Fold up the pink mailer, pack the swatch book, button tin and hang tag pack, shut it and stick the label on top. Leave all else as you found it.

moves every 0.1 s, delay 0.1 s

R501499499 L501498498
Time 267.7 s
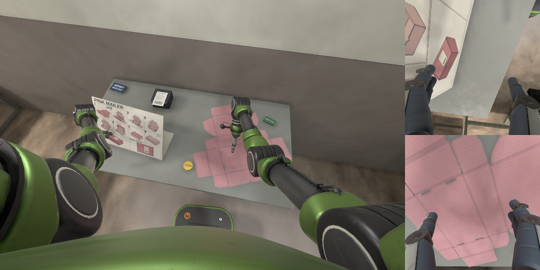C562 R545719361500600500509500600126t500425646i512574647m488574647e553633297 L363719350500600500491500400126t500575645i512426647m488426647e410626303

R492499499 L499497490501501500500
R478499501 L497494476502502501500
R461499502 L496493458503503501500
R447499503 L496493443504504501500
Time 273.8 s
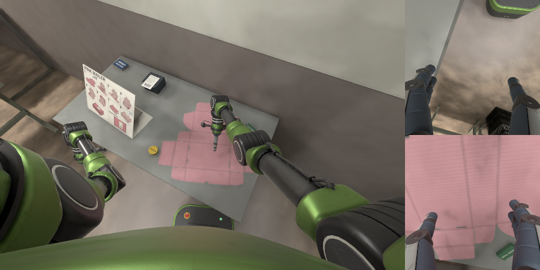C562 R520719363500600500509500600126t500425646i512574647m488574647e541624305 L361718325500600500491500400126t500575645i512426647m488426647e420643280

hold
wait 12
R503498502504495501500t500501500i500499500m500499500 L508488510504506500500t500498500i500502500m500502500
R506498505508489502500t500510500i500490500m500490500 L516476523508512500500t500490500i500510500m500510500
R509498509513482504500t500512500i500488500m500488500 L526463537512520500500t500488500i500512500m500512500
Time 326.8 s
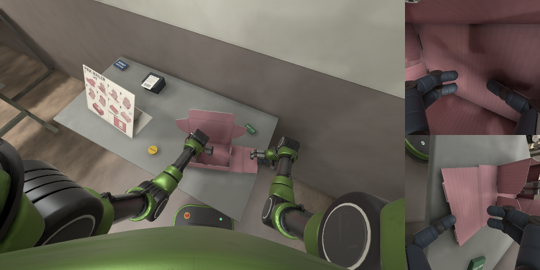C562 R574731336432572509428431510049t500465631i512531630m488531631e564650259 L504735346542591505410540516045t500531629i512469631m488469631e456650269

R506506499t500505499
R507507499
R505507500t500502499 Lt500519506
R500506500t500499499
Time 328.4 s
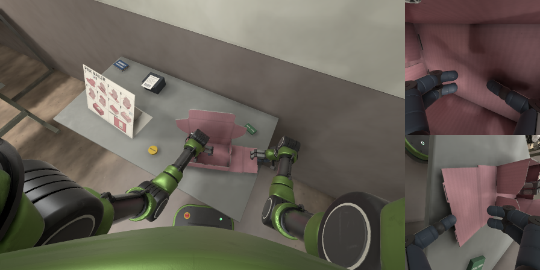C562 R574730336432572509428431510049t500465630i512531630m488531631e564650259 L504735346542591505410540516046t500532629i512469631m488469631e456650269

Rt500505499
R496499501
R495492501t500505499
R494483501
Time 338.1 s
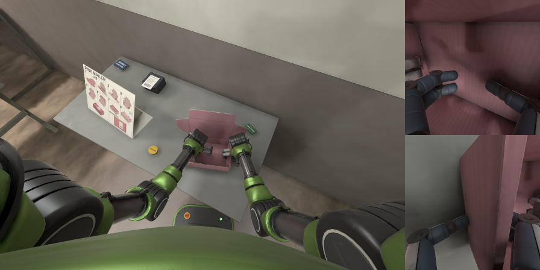C562 R539737340463592508408462511011t500488625i512517629m488516630e555651256 L503735346542591504410541517043t500529628i512469631m488469631e457650269

R500500501501500505500t500510496i500491496m500490495 Lt500516507
R500504502501500511500t500511495 Lt500516507
R500506502502500513500i500492496m500491495
R499509502t500510496 Lt500516507
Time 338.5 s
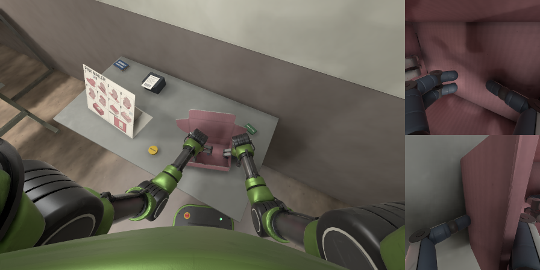C562 R539737340457590509411456510006t500490626i512513628m488512629e556651256 L503735346542591505410541517044t500530629i512469631m488469631e457650269

R499510502
R499512502t500511495m500491495 Lt500516506
R499513502
hold
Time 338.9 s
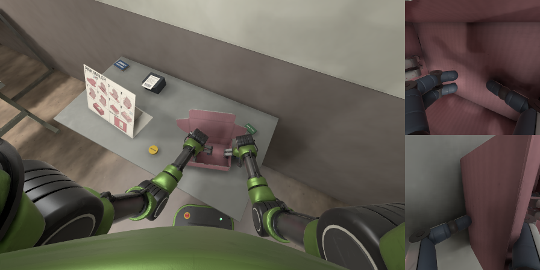C562 R539737341453588510413452510006t500490624i512514629m488513629e557651257 L504735347542591505410541517045t500531629i512469631m488469631e457650271

Lt500517506
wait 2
R498506502t500505498i500495498m500495498
R498502502t500500501i500499500m500499500 Lt500517506
R498500502t500499500i500501500m500501500
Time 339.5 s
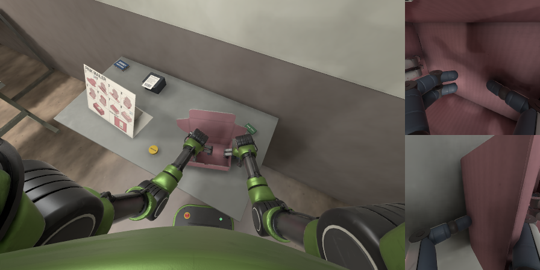C562 R539737341454588510413453510006t500490624i512514629m488513629e556651258 L504735348542591505410541518045t500531629i512469631m488469631e457650271

R499500502t500498500i500503500m500503500
R499497502t500497500i500504500m500504500 Lt500518506
R500492502500500503500t500491502i500509500m500509500
R500485501t500482504i500516502m500515501
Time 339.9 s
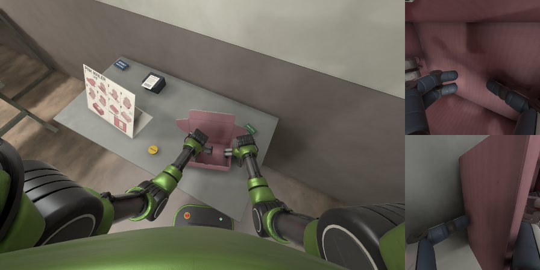C562 R538736341451587510414450510012t500487624i512517629m488516630e556651256 L504735347542591505410540517045t500531629i512469631m488469631e457650270

R500478500500500500500t500481504i500512502 L500513494
R500465499499500492500t500488503i500507501 L500504494
R501453498498500484500 L499493494
R507441495499501479500 L496481492500500499500t500518505
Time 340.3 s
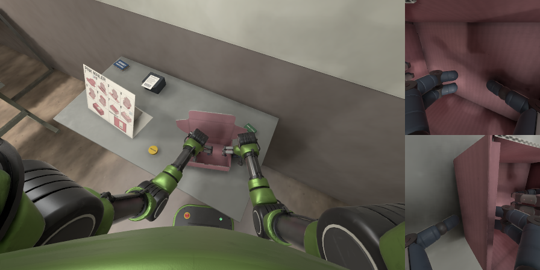C562 R538730341452587510413451510044t500469629i512530631m488530630e556651254 L504735346542591505410541517046t500532630i512469631m488469631e456650269

R517434490502501480500 L490469491501499502500t500515503
R535437482509501488500 L484453489504499506500t500507500
R550446476514500497500 L481442487506498509500t500490497
R556459474516499503500 L481444486507498510500t500486495
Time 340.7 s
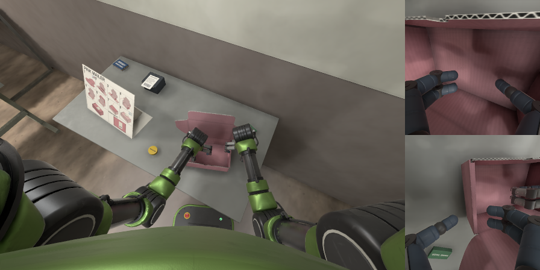C562 R544710337471595513405469510045t500468629i512531630m488531630e556651246 L501726343540592505409539517062t500548635i512469631m488469631e454651262

R550469478515499505500 L485453488506499509500t500487496
R533481485510499504500 L490470493503499507500t500493497
L494485497
R505497498
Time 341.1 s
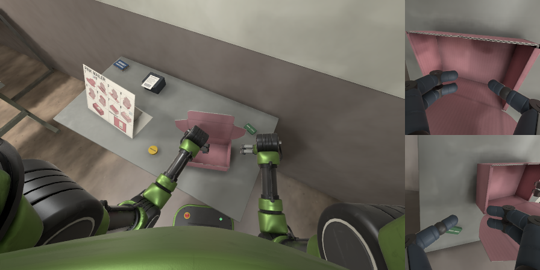C562 R560698332467590527407464503045t500468629i512531630m488531630e556651232 L496710340530595513406528518048t500533630i512469631m488469631e450652257

hold
hold
hold
hold
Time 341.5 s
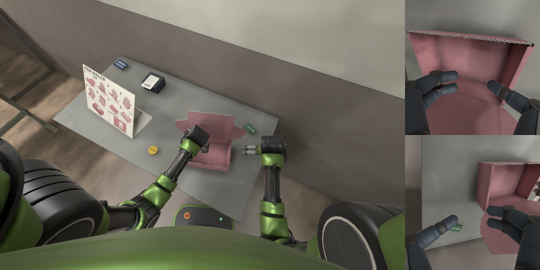C562 R561697331466590529407464503045t500468629i512531630m488531630e556651230 L495709340529595512405526517047t500532629i512469631m488469631e450651256

hold
R500501499 L499500498
hold
hold
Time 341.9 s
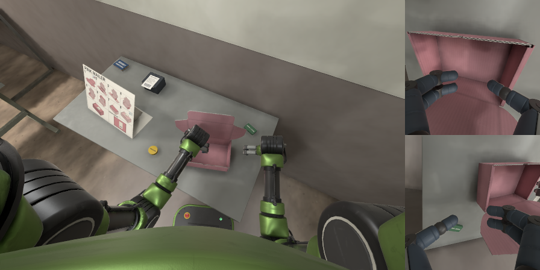C562 R561697331466590529407464503045t500468629i512531630m488531630e556651230 L495709340529595512405526517047t500532629i512469631m488469631e450652257

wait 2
Lt500505506i500495505m500495505
Lt500519514i500482513m500482513
Lt500533516i500467516m500468516
Lt500533510i500464510m500465510
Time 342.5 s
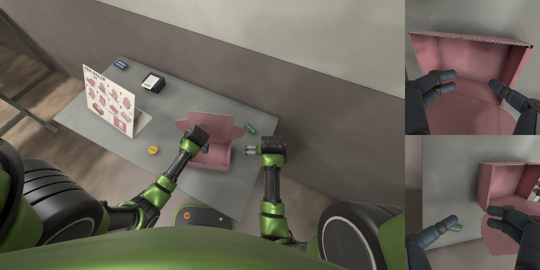C562 R561697331466590529407464503045t500468629i512531630m488531630e556651230 L495709339529595512405526517060t500539636i512462637m488462637e450652256

Lt500521504i500477503
Lt500509500i500489499m500489499
Lt500505499
Li500499500m500499500
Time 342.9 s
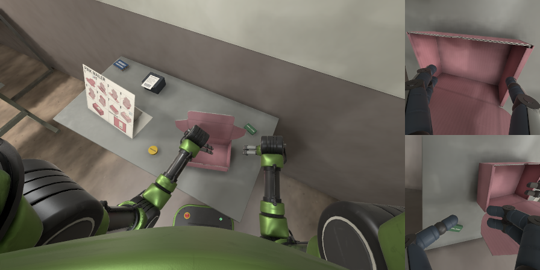C562 R561698331466590529407464503045t500468629i512531630m488531630e556651230 L495709339529595512405526517126t500572646i512426647m488427646e450652256

hold
Rt500494506i500506506m500505506
Rt500481514i500519514m500519514
Rt500467516i500533516m500533516
Rt500468510i500535509m500535509
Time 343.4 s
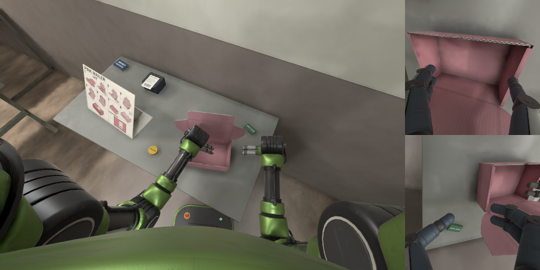C562 R561698331466590529407464503071t500455640i512543641m488543641e556651230 L495709339529595512405526517126t500575646i512426647m488426647e450652256

hold
Rt500491500i500511499m500511499
Rt500494499m500504500
Ri500501500
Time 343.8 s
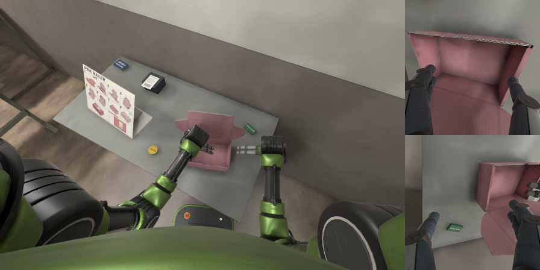C562 R561698331466590529407464503126t500428646i512573646m488573646e556651230 L495709339529595512405526517126t500575646i512426647m488426647e450652256

R501501500500499499500t500503499i500495500m500494500 L498498500500501500500t500496500i500504500m500504500
R507507510500495497500t500512500i500487500m500487500 L485493503501504501500t500488500i500512500m500512500
R515515522499490494500t500512500i500488500 L468488508501508503500t500488500m500512500
R525524537498484491500t500512500i500488500m500489500 L447492511501515506500t500489499i500510499m500511499
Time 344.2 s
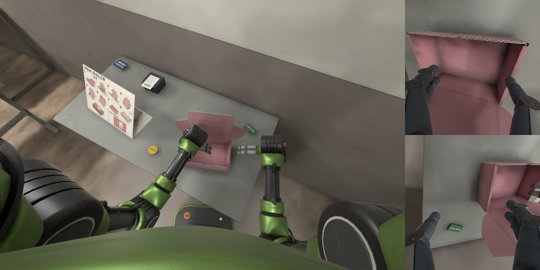C562 R563699333467590527406465500114t500434646i512565647m488565647e556651231 L493708340528595512405526520115t500567646i512434647m488434647e450652256

R531530547497480489500t500512500i500488500m500488500 L432501513500522508500t500490500i500510500m500510500
R532533555498477487500t500512500i500488500m500488500 L424513513501529511500t500494501i500505501m500504501
R529533559499475487500t500503500i500499500m500500499 L422520512502533512500t500498500i500502500m500503500
R522531563501474487500t500507500i500494500m500495500 L421526511502536513500t500496500i500503500m500503500
